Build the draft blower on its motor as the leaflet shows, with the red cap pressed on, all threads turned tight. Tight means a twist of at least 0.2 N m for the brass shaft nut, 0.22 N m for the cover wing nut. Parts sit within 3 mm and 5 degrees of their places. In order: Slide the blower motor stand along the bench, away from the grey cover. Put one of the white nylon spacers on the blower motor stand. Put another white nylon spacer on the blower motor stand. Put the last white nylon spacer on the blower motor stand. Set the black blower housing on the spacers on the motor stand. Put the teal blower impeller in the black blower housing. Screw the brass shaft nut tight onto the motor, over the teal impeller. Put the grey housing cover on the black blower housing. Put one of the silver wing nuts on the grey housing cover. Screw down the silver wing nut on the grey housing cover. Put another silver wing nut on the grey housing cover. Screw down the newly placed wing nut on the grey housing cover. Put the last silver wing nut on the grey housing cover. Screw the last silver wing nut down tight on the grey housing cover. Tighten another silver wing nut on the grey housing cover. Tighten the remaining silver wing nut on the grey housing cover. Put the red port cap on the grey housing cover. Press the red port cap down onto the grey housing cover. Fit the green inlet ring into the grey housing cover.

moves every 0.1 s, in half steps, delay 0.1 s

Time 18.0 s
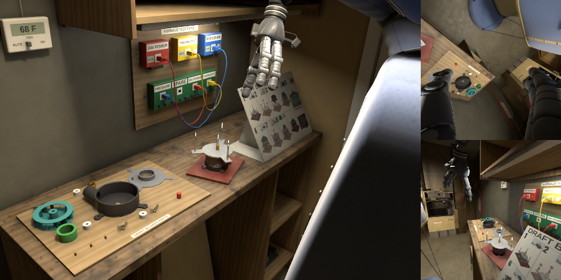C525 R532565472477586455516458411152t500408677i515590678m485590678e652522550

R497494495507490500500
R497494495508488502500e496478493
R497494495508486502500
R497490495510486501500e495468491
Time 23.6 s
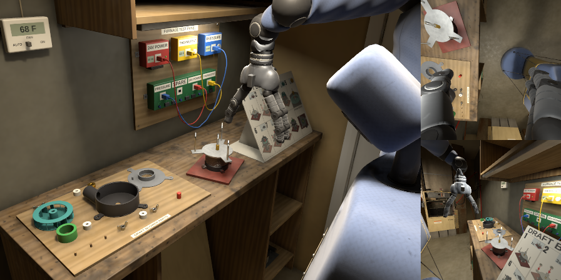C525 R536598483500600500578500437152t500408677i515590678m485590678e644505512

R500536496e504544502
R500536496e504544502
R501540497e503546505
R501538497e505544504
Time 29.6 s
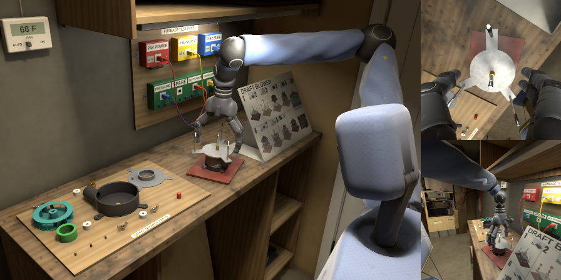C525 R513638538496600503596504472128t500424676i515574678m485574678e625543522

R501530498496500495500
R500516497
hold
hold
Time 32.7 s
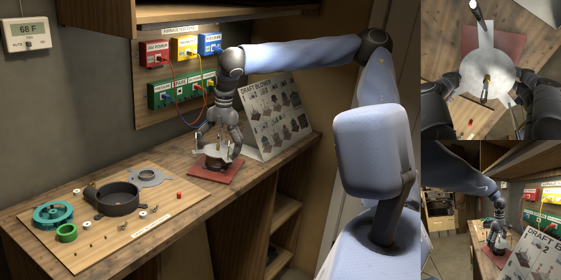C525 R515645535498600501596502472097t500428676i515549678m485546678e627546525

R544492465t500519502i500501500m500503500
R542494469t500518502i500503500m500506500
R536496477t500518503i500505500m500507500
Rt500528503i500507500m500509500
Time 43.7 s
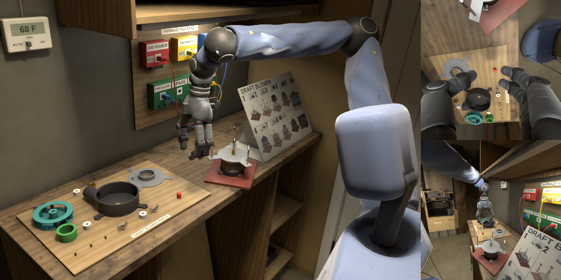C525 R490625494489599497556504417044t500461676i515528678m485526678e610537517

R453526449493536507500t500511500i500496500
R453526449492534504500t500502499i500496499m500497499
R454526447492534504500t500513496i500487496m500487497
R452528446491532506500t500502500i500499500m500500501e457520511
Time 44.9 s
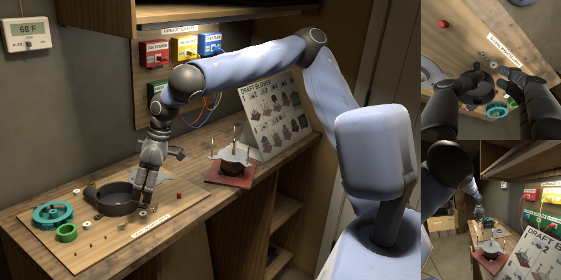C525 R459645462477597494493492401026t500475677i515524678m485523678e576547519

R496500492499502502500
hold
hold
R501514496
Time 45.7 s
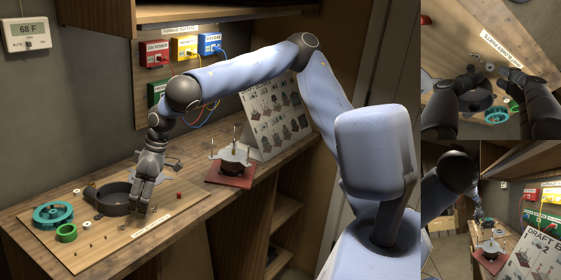C525 R458652460477597493492491401026t500475677i515524678m485523678e572551521

R501524496e495512507
R500512497
hold
hold
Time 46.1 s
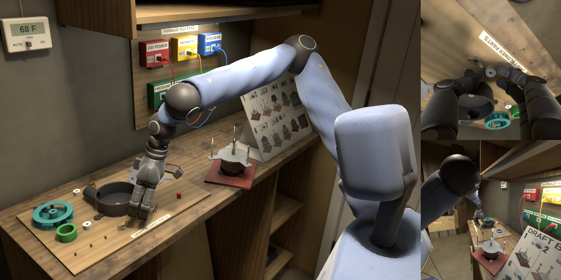C525 R458656460477597493492491401025t500475676i515524678m485523678e571553522

hold
Rt500504500i500495500m500496500
Rm500495500
Rt500505500i500494500m500495500
Rt500504500i500494500m500495500
Rt500504500i500496500m500496500
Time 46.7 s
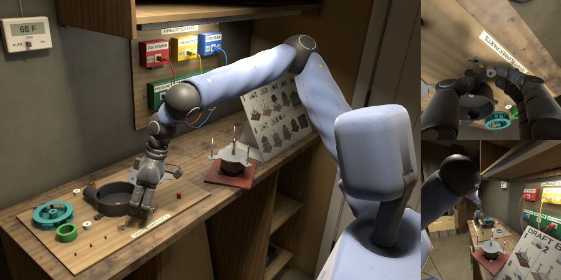C525 R458656460477597493492491401018t500479676i515519678m485519678e571553522

Rt500501499i500498499m500499499
Rt500504498i500496498m500498499
Rt500507497i500494497m500497498
hold
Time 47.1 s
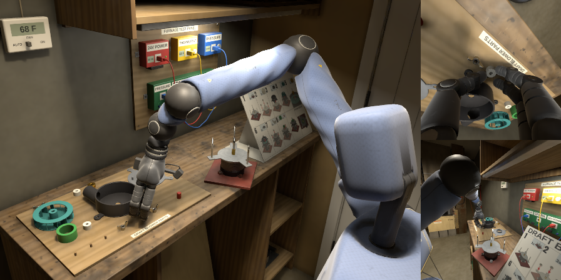C525 R458656460477597493492491401014t500480676i515518678m485516677e570553522

R501482498i500493498m500497499
R503464500t500503499i500494498m500500501
R506454512500504500500t500501500i500496499m500502501
R515450528500508500500
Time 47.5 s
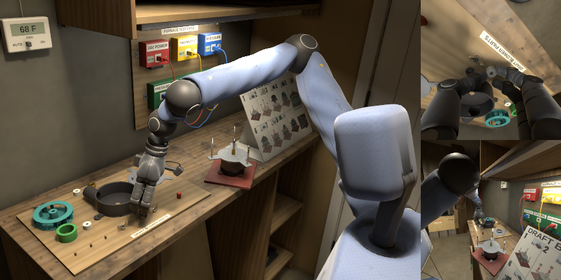C525 R458653460476597493492491401011t500482676i515518678m485513676e572552521

R529444555501514498500e556482508
R542438575501520498500i500495499e570480508
R550438585500524497500e578486511
R555442588501528496500t500503499m500499500e575492512
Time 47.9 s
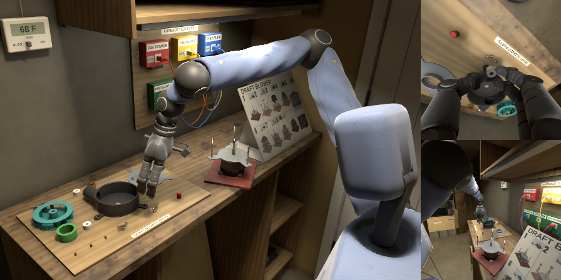C525 R464641472476597496482491402013t500481676i515518678m485515677e584548523

R559444589502530497500t500504499i500494498e575492509
R562446586502532497500t500505498m500498499e574492506
R566448587502534497500t500506498i500493497m500498499e574494504
R567450585502536497500t500506498m500497499e570496501
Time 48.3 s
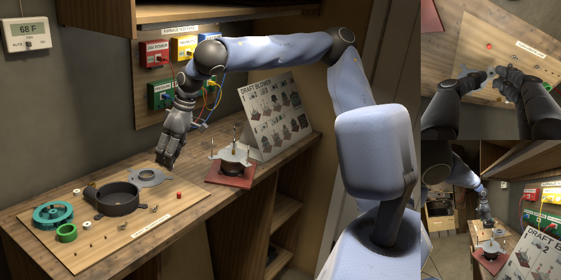C525 R476630491477597500461491408012t500481676i515518679m485514677e601546525

R571454583502536497500t500506498i500492497e569498503
R574458582501536498500t500506498e569500503
R575464584503536500500e568506504
R577472585503536500500e568506502
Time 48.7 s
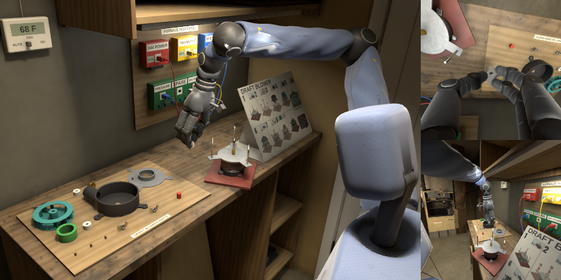C525 R492620510479598506438491422010t500482676i515518678m485512676e617546526

R574480585504534498500e572488482
R573484584503530500500e574472465
R571490583503528500500e568490477
R570498584504526501500e559514500
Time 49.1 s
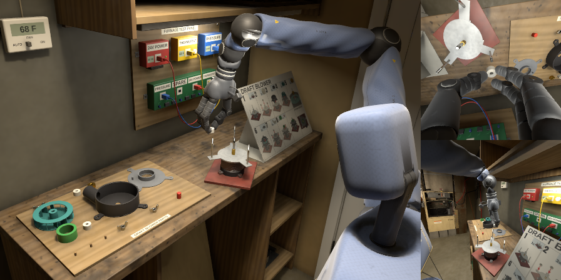C525 R508616529480597511421491439010t500482676i515518678m485512676e633544522

R565508588504524501500e550528513
R560512585503520500500e544532517
R547510565503514500500e532528513
R532506545503510500500e523520509
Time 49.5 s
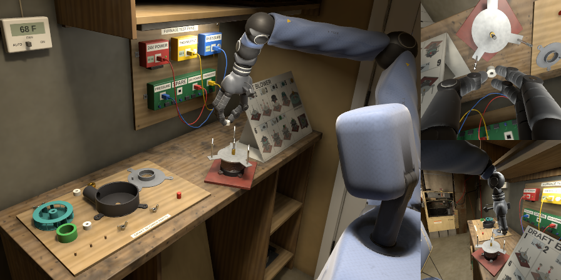C525 R522617548481597515412490453010t500482676i515518678m485511676e645549524

R516502522
R504500505t500505498
Rt500502499i500494498m500502501
Rm500503501
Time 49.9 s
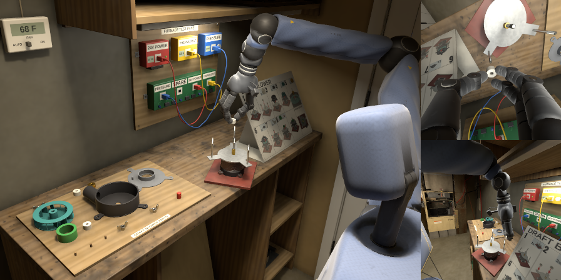C525 R526618555482597517410491457010t500482676i515518678m485511676e648551524

R501496496t500502500i500495499
R508500486
R512504477t500503499
R510508480
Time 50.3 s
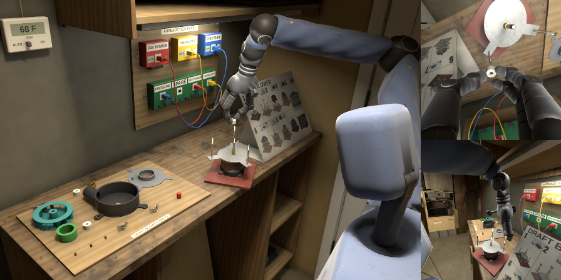C525 R527619554482597517410491457013t500481677i515518678m485514677e649551524

R505512489
R502516494
R501520496e507512507
R500534497e507516510
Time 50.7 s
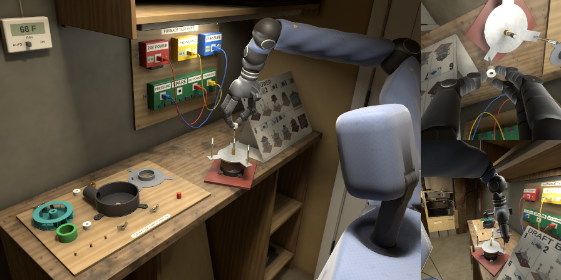C525 R528622551482597517410491457013t500481676i515518679m485514677e650553525

R501548498
R501556498
R501552498
R500540497
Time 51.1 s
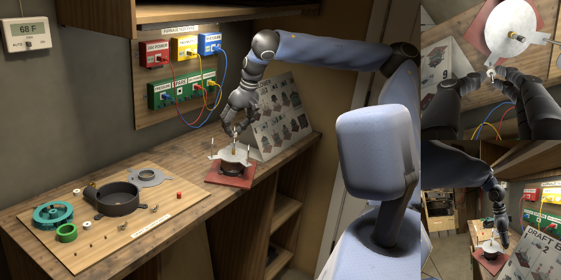C525 R528632552482597517410491457012t500481676i515518679m485514677e651557528

R500526497i500494498e506516509
R501510496i500495498
hold
hold
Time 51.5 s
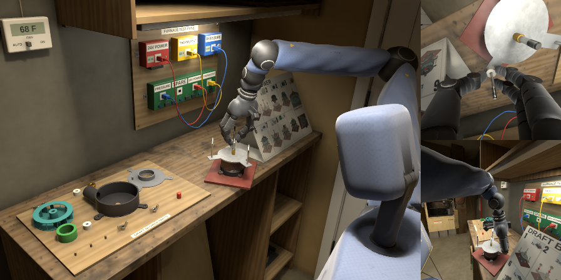C525 R528638551482597517410491457012t500481676i515518678m485514677e652560530

hold
Rt500501499i500498499
R500492497t500499500i500499500
R500470497t500498500i500501500m500502500
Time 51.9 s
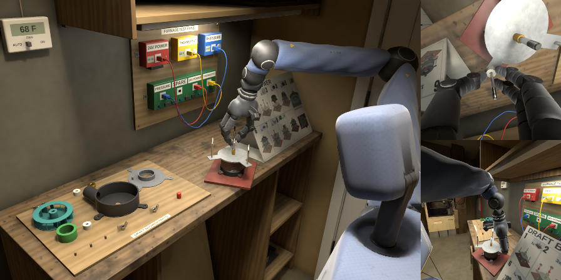C525 R528638551482597517410491457013t500480676i515518678m485514677e652560530

R500446497t500497500i500503500m500503500
R501426496t500496500i500504500m500505500e498472482
R501418496i500505500m500506500e495466477
R499426494m500506501e494470478
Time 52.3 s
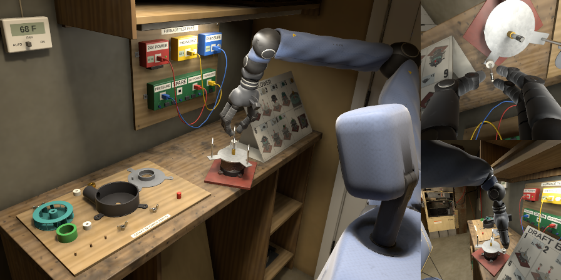C525 R528627551482597517410491457020t500477676i515521678m485518677e651556527

R494444491t500499500e493476483
R484462478500496500500m500503501e485476487
R473472459501494498500e478478489
R459482434501492498500e468478490
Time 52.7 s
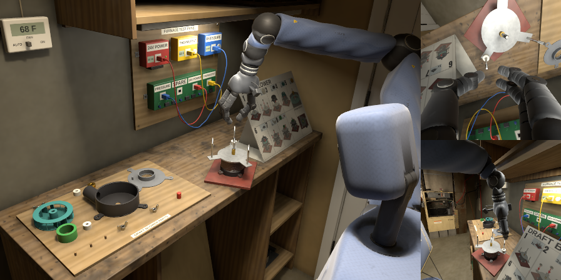C525 R526616548482597517411491455025t500475676i515524678m485523678e649549523

R450490412500488497500e462476488
R446496397500484497500e459476488
R448502387498482499500e460478491
R452508385498480499500e460482494
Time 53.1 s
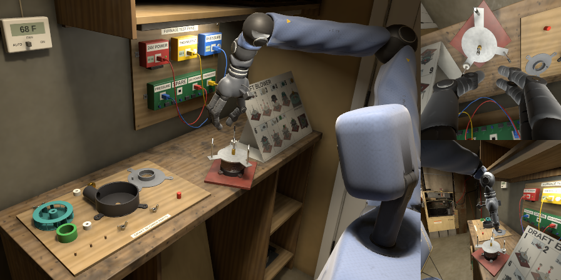C525 R515615529482597516415493447026t500475676i515524678m485523678e640543519

R455514381497478498500e457484494
R453520380497476498500e455488495
R454522386497474498500e452490495
R453524397497476498500e450492498
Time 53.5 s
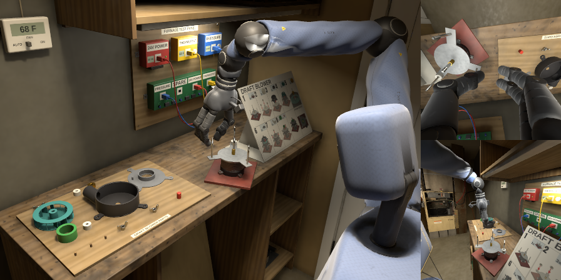C525 R505619504482598512425495434026t500475676i515524678m485523678e630537516

R452522412497480500500e448496500
R451522428497480500500e447498502
R449522441497482500500e444500502
R445522453497484500500e442502503
